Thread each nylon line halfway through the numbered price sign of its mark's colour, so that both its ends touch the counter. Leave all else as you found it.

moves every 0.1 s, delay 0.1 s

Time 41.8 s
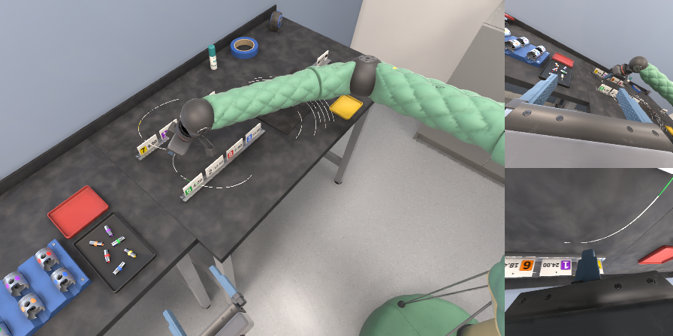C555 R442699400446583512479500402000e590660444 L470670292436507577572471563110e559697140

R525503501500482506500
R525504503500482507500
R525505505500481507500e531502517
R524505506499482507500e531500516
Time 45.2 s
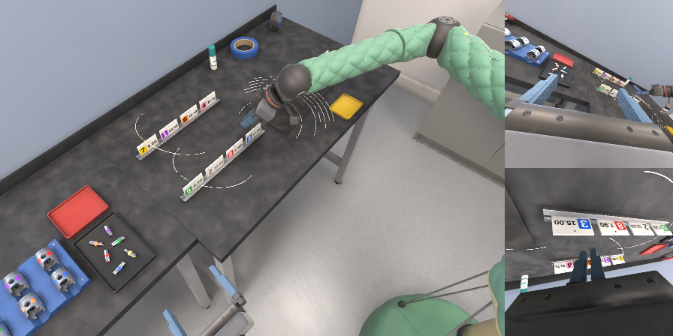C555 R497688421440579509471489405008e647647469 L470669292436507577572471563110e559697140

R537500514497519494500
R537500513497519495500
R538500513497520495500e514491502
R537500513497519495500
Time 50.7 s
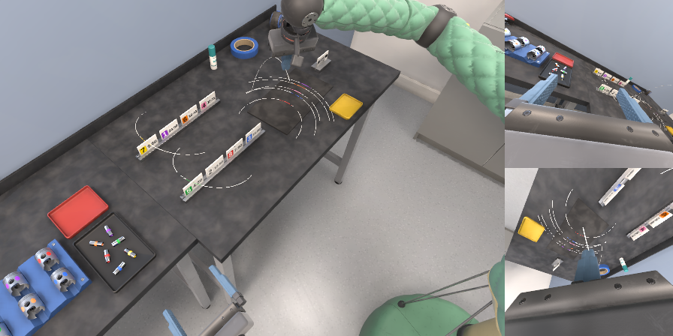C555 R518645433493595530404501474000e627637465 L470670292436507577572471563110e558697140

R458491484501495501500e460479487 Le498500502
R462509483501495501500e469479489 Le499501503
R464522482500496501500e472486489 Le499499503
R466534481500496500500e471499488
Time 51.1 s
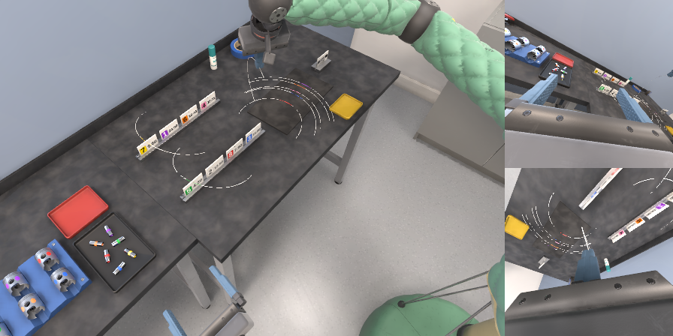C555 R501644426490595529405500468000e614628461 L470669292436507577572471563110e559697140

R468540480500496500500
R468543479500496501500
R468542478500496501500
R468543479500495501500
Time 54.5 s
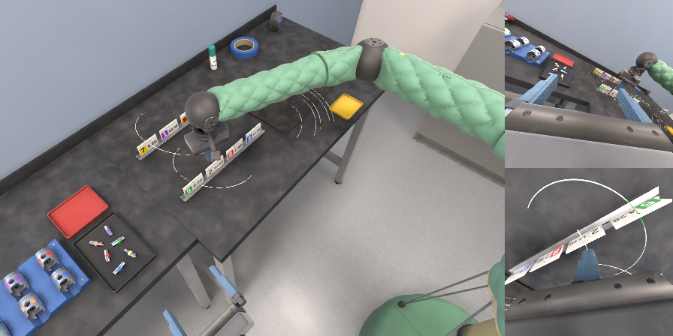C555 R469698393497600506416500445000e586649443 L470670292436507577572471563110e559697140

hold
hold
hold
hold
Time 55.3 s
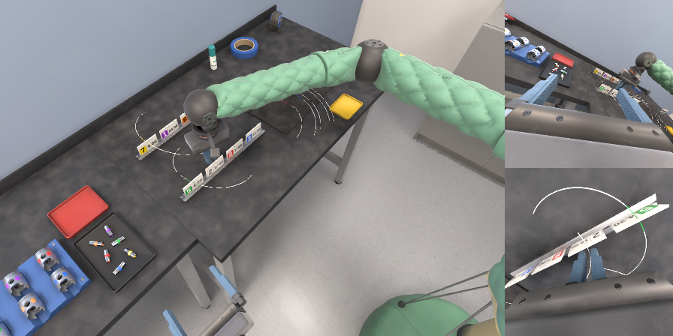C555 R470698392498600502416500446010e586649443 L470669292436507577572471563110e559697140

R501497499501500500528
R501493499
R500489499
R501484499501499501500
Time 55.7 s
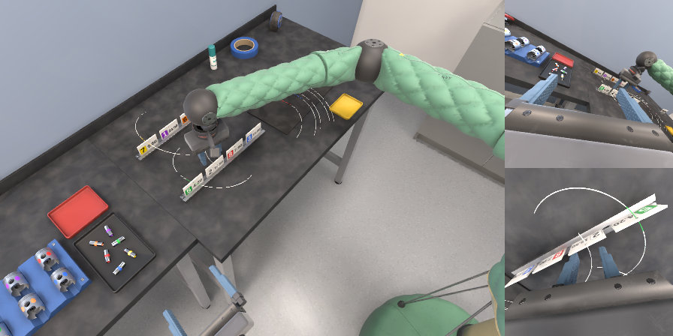C555 R470697392498600503416500446038e586649443 L470670292436507577572471563110e559697140

R503483497503496503500e497492499
R507487493506493505500
R510493490508490507500
R511496488510488508500
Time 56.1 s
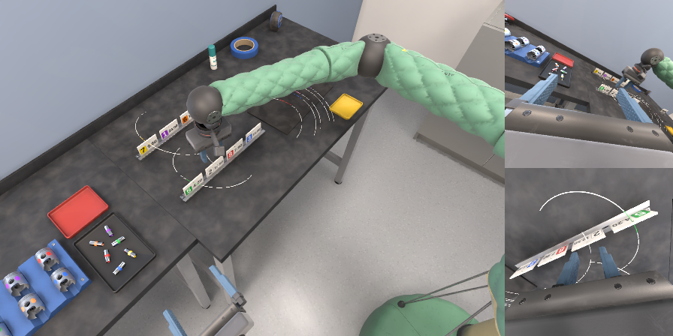C555 R472692390491599510421499438038e588646445 L470669292436507577572471563110e559697140

R510497489510488509500
R510499488509489508500
R509503490507491507500
R506510493505494504500
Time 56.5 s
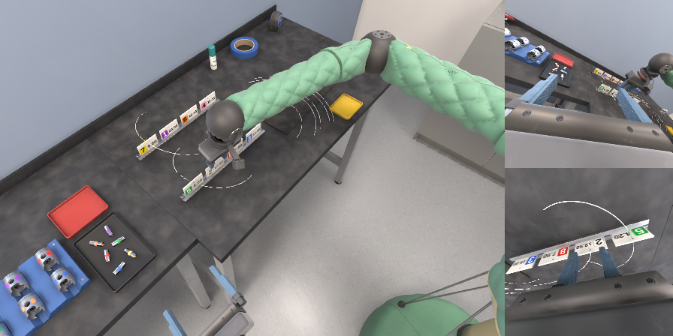C555 R476692386478595520432499426038e591645448 L470669292436507577572471563110e559697140

R503514497503497502500
R501513498
R501508499
R501503499
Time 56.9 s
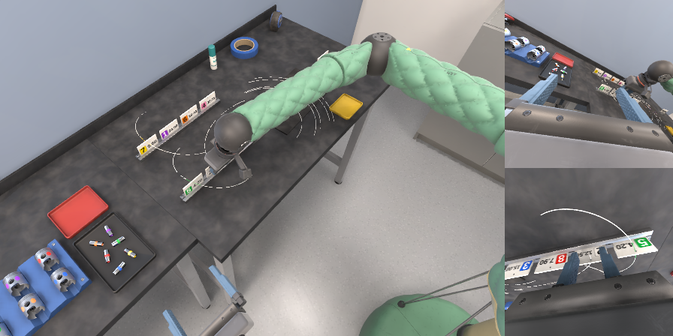C555 R476698385475594522434500425038e592648448 L470670292436507577572471563110e559697140

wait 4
R501498500
hold
R501497500
hold
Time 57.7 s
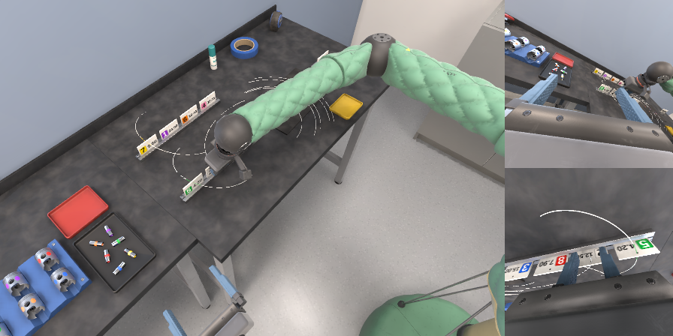C555 R476698385475594522434500425038e592648448 L470670292436507577572471563110e559697140

hold
hold
R501499499500500500462
hold
hold
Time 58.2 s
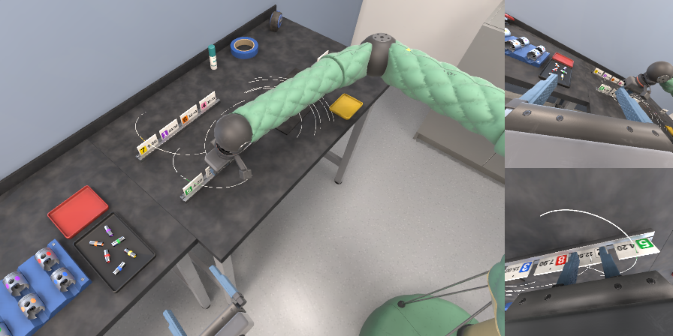C555 R476698385475595521434500425037e592648448 L470670292436507577572471563110e559697140

hold
hold
hold
R502498499500499500500
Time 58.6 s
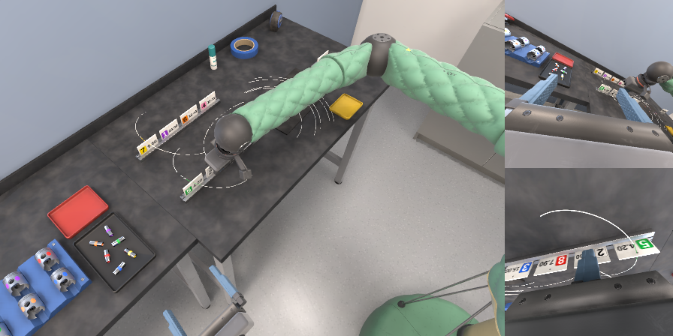C555 R476698385475595521434500425000e592648448 L470670292436507577572471563110e559697140

R505497497500496501500
R510497494501492501500
R516497491502487502500
R521497489502484503500e513498508
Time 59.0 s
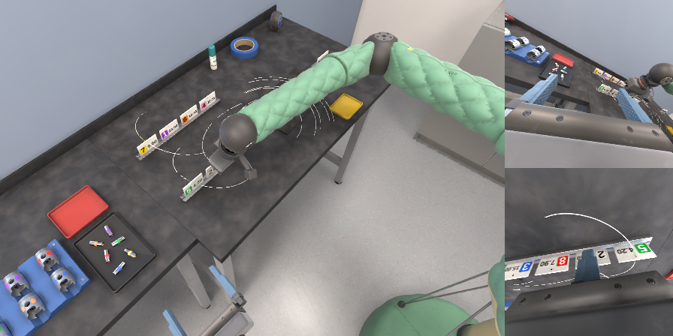C555 R480698383472594520443500418000e595648450 L470669292436507577572471563110e559697140

R525498490502481503500e518496511
R528499490501480503500
R529501492501480503500
R528501494501480504500
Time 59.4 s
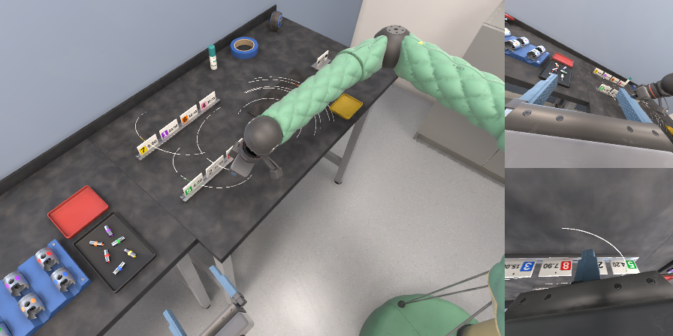C555 R490698380463592513467500406000e606646456 L470669292436507577572471563110e559697140

R529501496501479504500
R529502499500480504500
R529503501500480504500
R529505503500480504500
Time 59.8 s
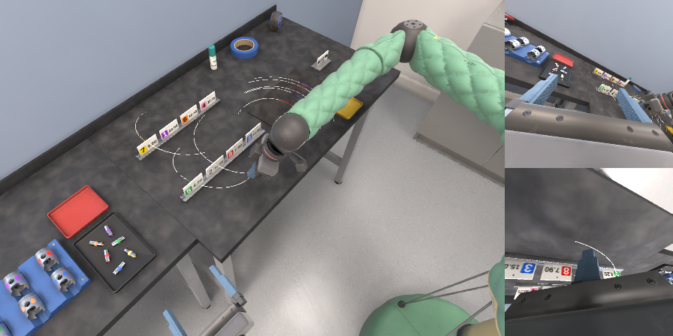C555 R502699380455589502496500400000e621646463 L470669292436507577572471563110e559697140

R529505505500480503500
R529507507500480503500
R527506508499481504500
R524506509499483503500
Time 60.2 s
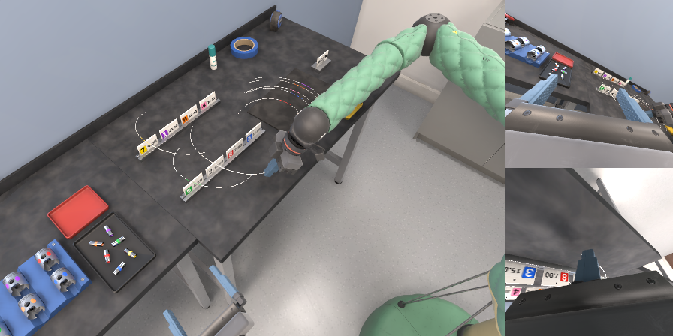C555 R513703383452587489523500403000e638644468 L470670292436507577572471563110e559697140

R517504507499488502500
R510502504499492501500
hold
R502499500500499500540
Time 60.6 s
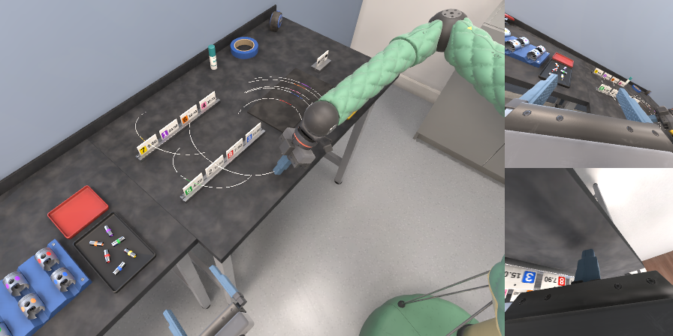C555 R518704385452586481536500407000e646643469 L470670292436507577572471563110e559697140

R501499499500500500540
R501498499500500500540 L501498499
R501498499500500500538
hold
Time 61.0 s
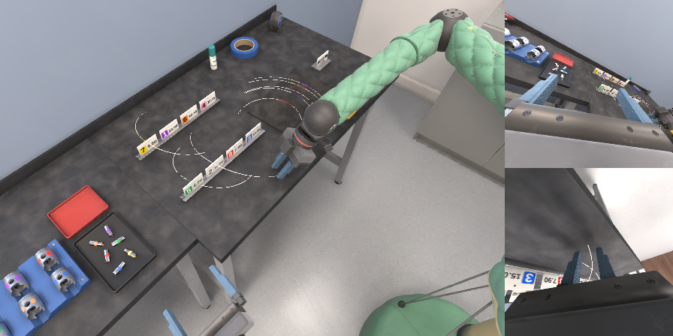C555 R518704385452586481536500407044e646643470 L470669292436507577572471563110e559697140

hold
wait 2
R501492500500501500500e495498499
R501484500e496494500
R502473502500502500500
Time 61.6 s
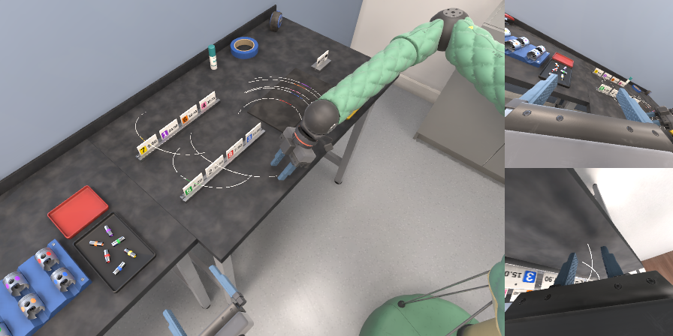C555 R518702385452586481535499406044e646641470 L470669292436507577572471563110e559697140

R504465504500503500464
R507464508500507499500
R511471512500510499500
R514483518499514499500
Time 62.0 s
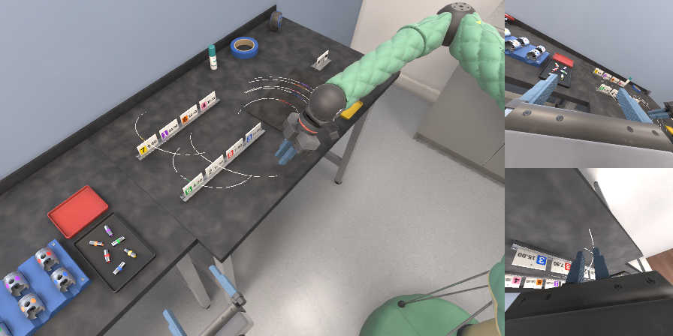C555 R521689389451586486527499404006e650638470 L470669292436507577572471563110e559697140

R517492524499517498500
R518498525499519498500
R519500525499519498500
R519501526499520498500
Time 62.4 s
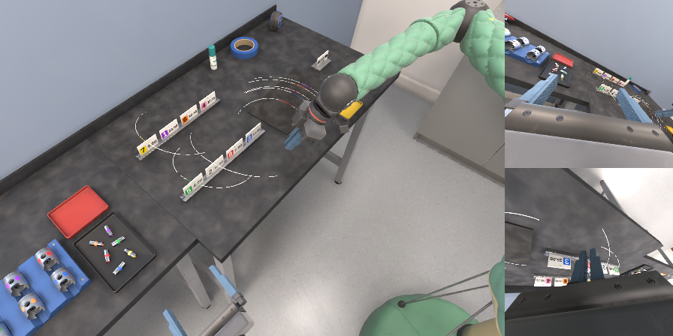C555 R528688399451587497501497400006e659636471 L470669292436507577572471563110e559697140

R519500526499519498500
R520500526499519497500
R520500525499519497500
R519501525499519498500
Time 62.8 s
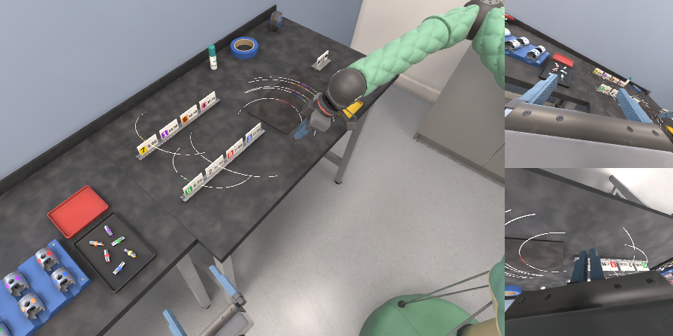C555 R535689410455589508474495404006e668634472 L470669292436507577572471563110e559697140

R519501525500520498500
R520500526500520498500
R521500525499519498500
R521500525499519498500
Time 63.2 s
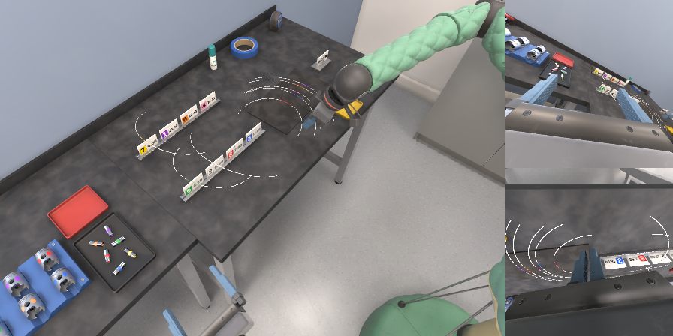C555 R543690421461590518449495414006e675633471 L470669292436507577572471563110e559697140

R521500526499520497500
R520500525499520497500
R521500525499519498500
R521500524499519498500
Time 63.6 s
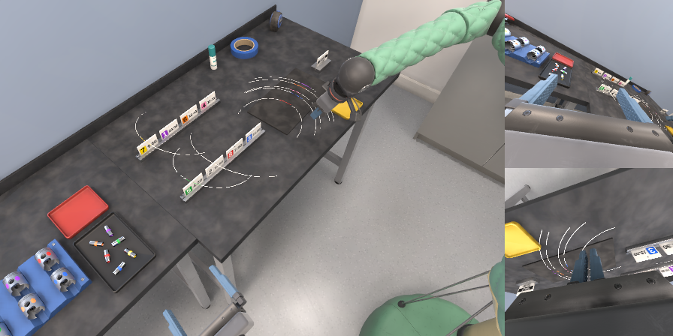C555 R551690432470592526427496432006e682631471 L470670292436507577572471563110e559697140

R521501524499519498500
R520503524499519498500
R520506524499519498500
R520512523499518497500
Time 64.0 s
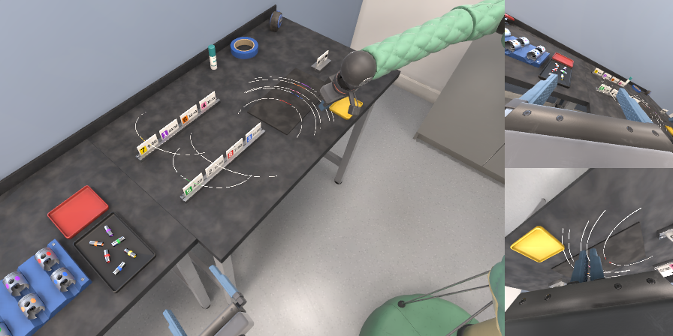C555 R559692442481593531411497454006e687629470 L470669292436507577572471563110e559697140

R519518521500517497500
R517521519500516498500
R514520517500514499500
R511515512499510499500
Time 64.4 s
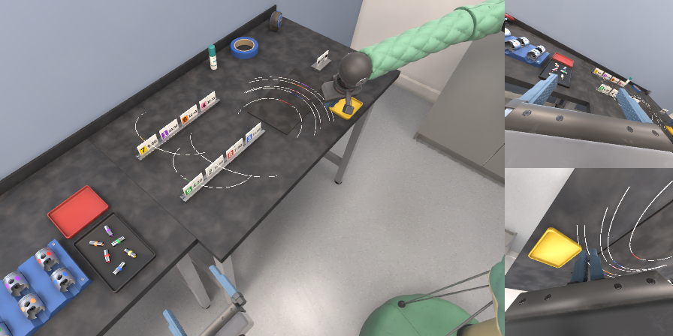C555 R565701451491594533403499475006e690629470 L470670292436507577572471563110e559697140

R508509507500506499500
R504503503
hold
hold
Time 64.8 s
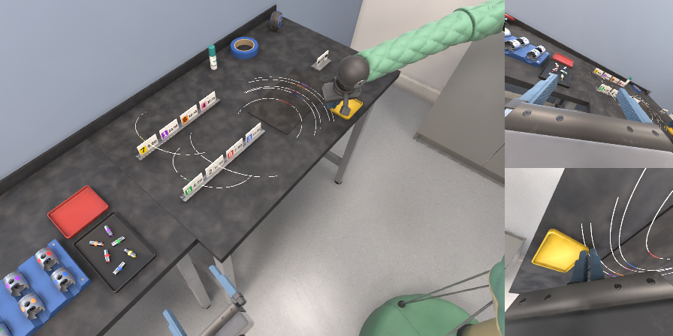C555 R567704453494594534402500480006e690628469 L470669292436507577572471563110e559697140

R501498496497502500500
R502499493494504500500
R503500490490506499500
R504500487487508499500
R505500485485509499500
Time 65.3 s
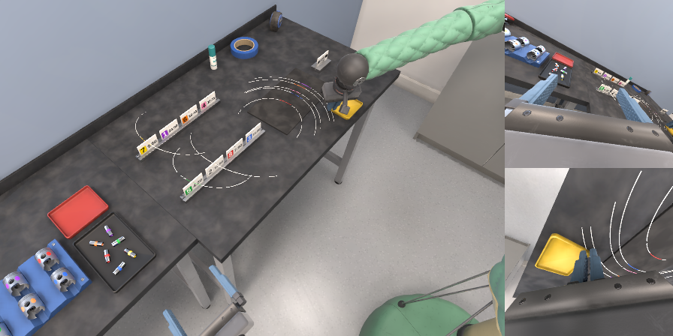C555 R568704450496597524401500487006e690628469 L470669292436507577572471563110e559697140

R505501485485509499500e498504501
R504503488487507499500e499505502
R503505491490505499500
R502507496494503500500
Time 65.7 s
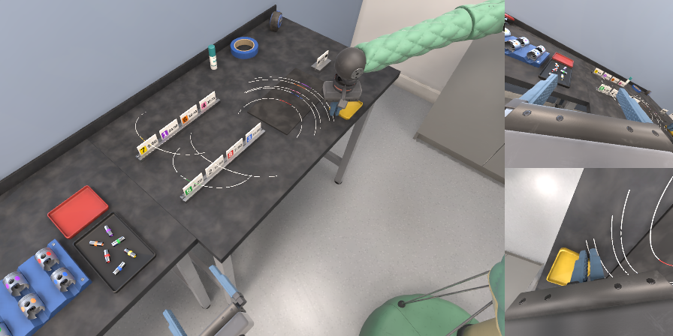C555 R570706445500600505400500498006e692629469 L470669292436507577572471563110e559697140

R501509498
R501506499
R500503499
hold
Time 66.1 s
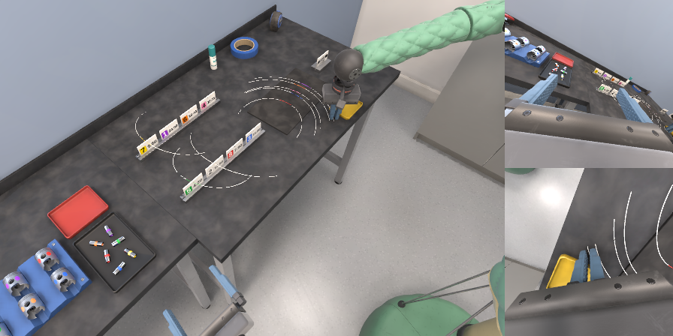C555 R570709445500600502400500500006e691629469 L470670292436507577572471563110e559697140

R501500499500500500494
hold
hold
hold
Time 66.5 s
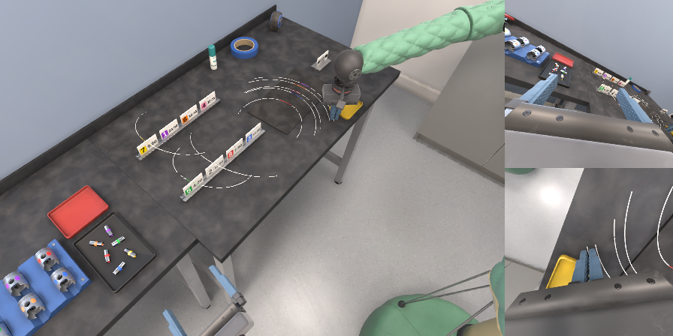C555 R570709445500600501400500500000e691629469 L470669292436507577572471563110e559697140

hold
R501499499
R501498499
R501496499
R501494499
R501493499
R501493499
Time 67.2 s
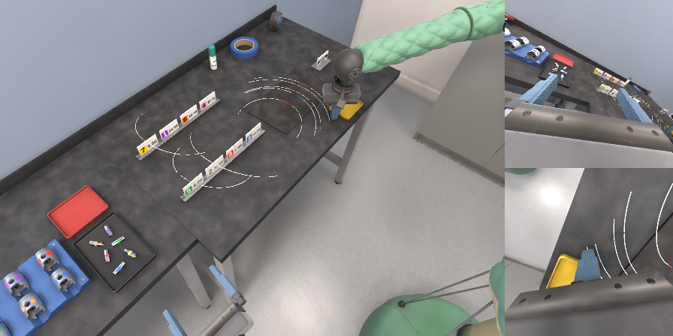C555 R570708445500600501400500500000e692629469 L470669292436507577572471563110e559697140

R501493499
R500493499
R500494499
hold
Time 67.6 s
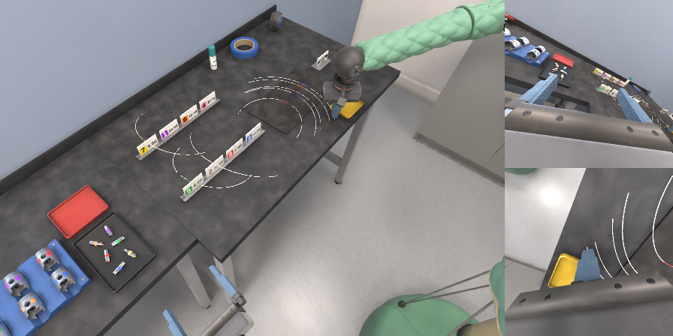C555 R570706445500600501400500500000e692629469 L470669292436507577572471563110e559697140

R501497499
hold
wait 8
L506500504500501501500
L512501511499502501500
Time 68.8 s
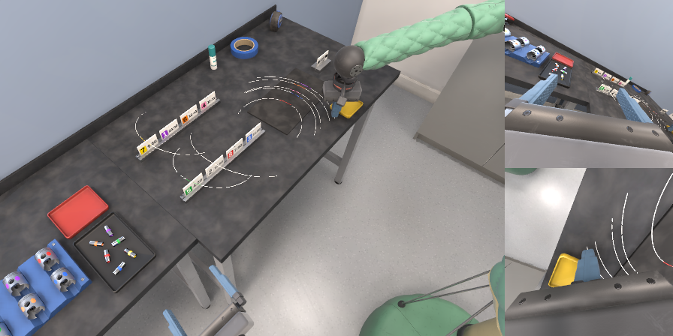C555 R570706445500600502400500500000e692629469 L470670293437507577573471562110e559697140

L523503521498504502500
L531505530496505503500
L539508537496506503500e491511523
L542507541496507504500e490512527
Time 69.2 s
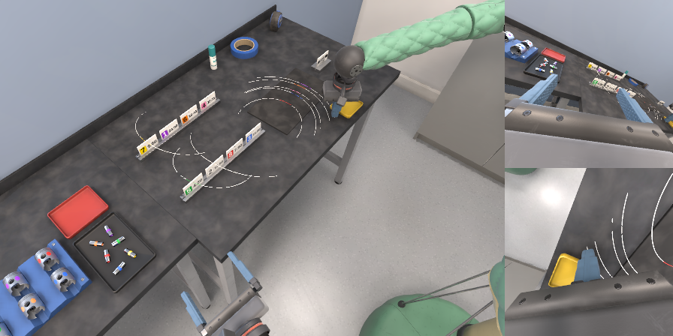C555 R570706445500600502400500500000e692629469 L482672305442509581577476559110e556700146

L543509542495507504500e489511528
L544508543495507504500e488509529
L543508541495507503500e488508530
L545508542495508503500e487507532
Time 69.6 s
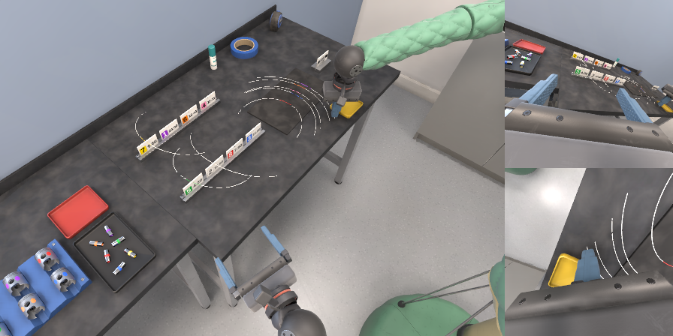C555 R570706445500600502400500500000e692629469 L499676323449512585584484552110e552705157

L544508542495508504500
L544508542496508504500
L543508542496507504500
L544509542495507504500e488506540
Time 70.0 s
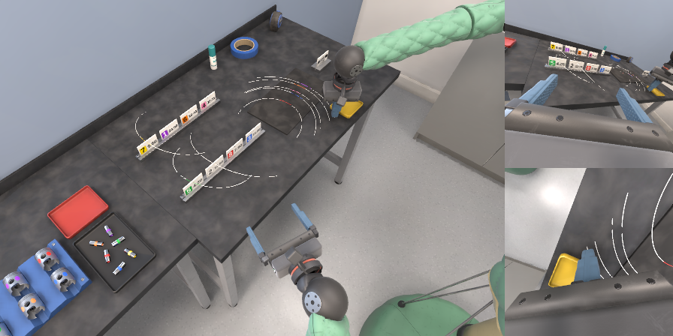C555 R570706445500600501400500500000e692629469 L516680341458515589590492544110e547708171

L543508541495507504500e488504541
L544508541495508503500e488503543
L543508540495507503500
L544509542495507504500
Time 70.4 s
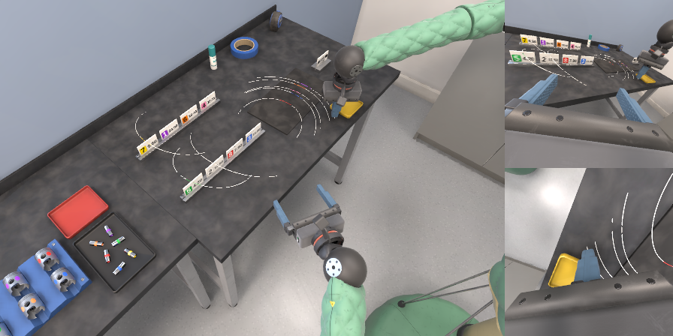C555 R570706445500600502400500500000e692629469 L533684358466519592594500535110e543710187

L544508542495508504500
L542508540495508503500e492498546
L544508541495508503500
L544508541495507504500
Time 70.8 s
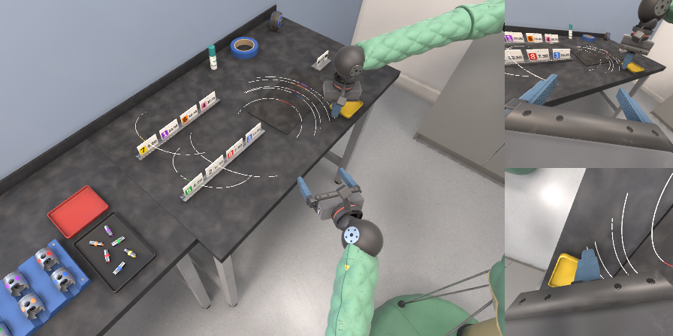C555 R570706445500600502400500500000e692629469 L551688376475524594597507524110e540710206

L543508541495507504500
L544508542495507504500e498495553
R501499499 L544509541495507504500e501495552
R501500499 L543508540496507504500e502493551
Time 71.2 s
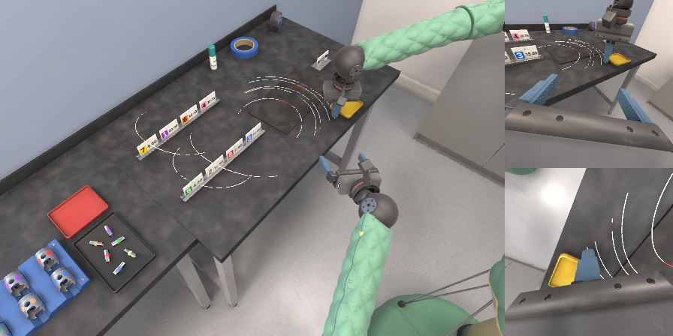C555 R570706445500600501400500500000e692629469 L568692394482530594598514514110e539708227

R501500499 L543508540496507503500e502489552
R500501499 L543508539495507503500e503488552
L544508540495508504500e505487554
R501501499 L541508539495507504500e507486552
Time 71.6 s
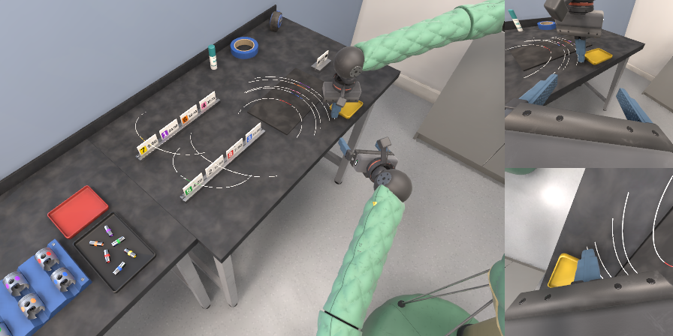C555 R570707445500600502400500500000e691629469 L585697411490535593598519503110e540704248

L538508540496507503500e509485551
R501500499 L533507540496506503500e511485549
L523508538497504502500e512488543
L512506537498502501500e512489538
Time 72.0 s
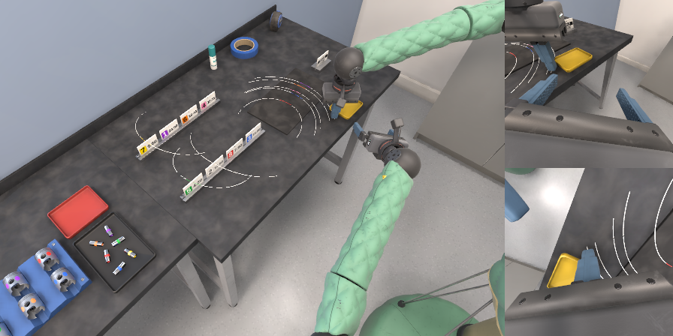C555 R570708445500600501400500500000e691629469 L598700428496540592597523494110e544699267

R501498498 L502506537e512491533
L498505536e513492530
L496506534e513494527
L496506531e513494525
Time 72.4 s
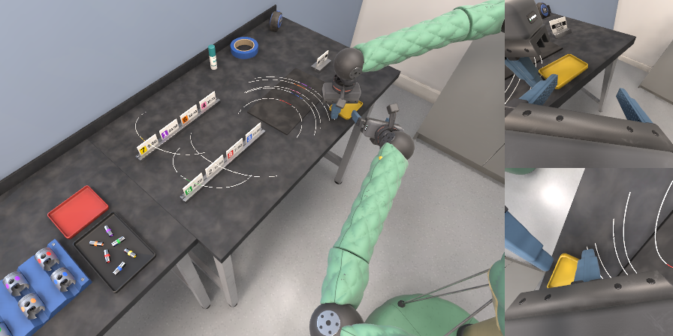C555 R570708445500600502400500500000e691629469 L598703444497541591597523493110e549695279

L497507523e511497520
L498507515
L499508507e504497508
L500506502e500493505
